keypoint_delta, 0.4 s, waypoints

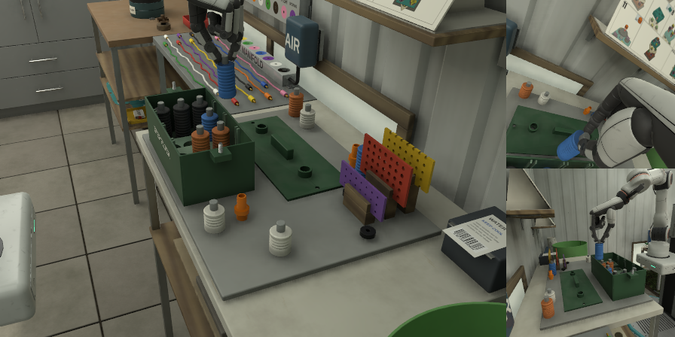R -59 351 1051, 15 99 1, 99 -15 2, 2, tips 22 49 176, 23 80 178, 10 65 89, -15 61 80, -31 59 72. Base. Camera 612, 0 52 85, 100 0 0

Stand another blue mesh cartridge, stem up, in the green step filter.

R419510488500499495491501493t501512496i502489496m500500500r500500500l501499500 B500500500
